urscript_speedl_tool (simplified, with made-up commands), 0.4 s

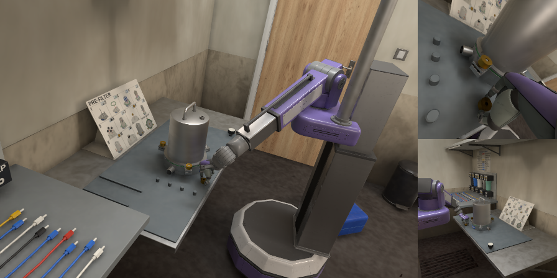R 94 829 1089, 0 100 0, -42 0 91, 11, tips 15 26 122, 15 68 123, 6 36 87, -8 31 78, -18 32 70. Base. Camera 1555, 7 49 87, 99 -14 0

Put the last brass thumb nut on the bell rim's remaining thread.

speedl(in_tool([0.000, 0.000, 0.000, 0.00, 0.00, 0.00]), a=5)
rq_move(255)
set_thumb([0.005, 0.031, -0.015])
set_index([0.008, -0.043, -0.011])
set_middle([0.000, -0.005, -0.010])
set_ring([0.000, -0.002, -0.009])
set_little([0.002, -0.003, -0.011])
set_base([0.000, 0.000, 0.000])
